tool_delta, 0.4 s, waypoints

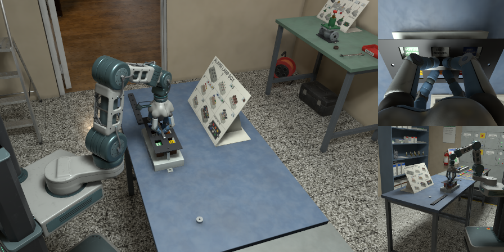R -95 923 1204, -1 100 0, 45 0 89, 16, tips 0 -17 156, 17 0 156, 0 18 156, -18 0 156. Base. Camera 1045, 2 60 80, 100 -3 0

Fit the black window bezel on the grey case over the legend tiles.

R500500510500500500485t500514493i477500486m500476486r524500486 B500500500
